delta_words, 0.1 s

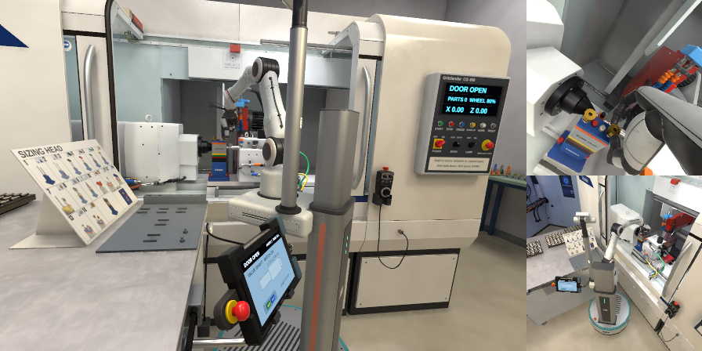R -241 106 1642, -3 100 5, -17 -5 98, 8, tips 17 44 155, 30 84 158, 9 63 98, -14 59 87, -30 58 79. Base. Camera 1273, 1 20 98, 100 -4 0

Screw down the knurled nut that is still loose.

R right 0 close 8t509507497i497493496m500500499r500500500l501500499 B500500500
